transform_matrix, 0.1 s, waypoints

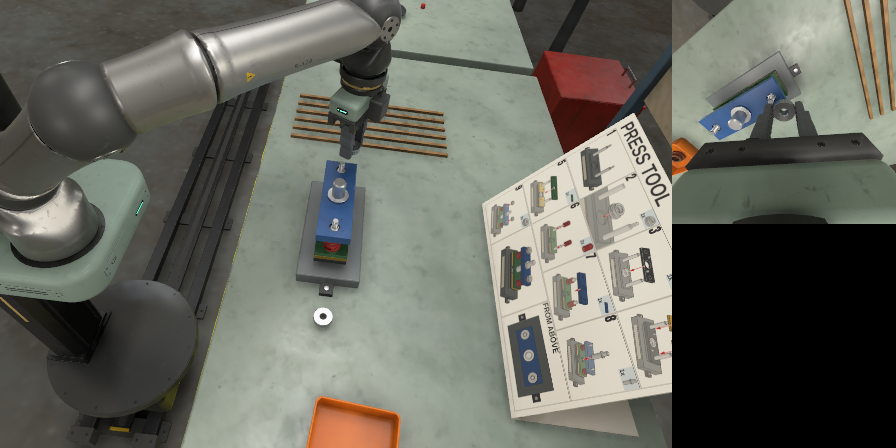R 582 111 156, 0 0 -100, 41 91 0, 31. Base. Camera 558 -448 649, 2 61 -79, 99 9 9
matrix: -0.910 0.414 0.004 0.582 0.414 0.910 0.002 0.111 -0.003 0.003 -1.000 0.156; gripper: 0.031
base: 0.000 0.000 0.000

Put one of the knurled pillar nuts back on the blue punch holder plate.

matrix: -0.976 0.219 -0.004 0.574 0.219 0.976 -0.001 0.099 0.004 -0.002 -1.000 0.159; gripper: 0.000
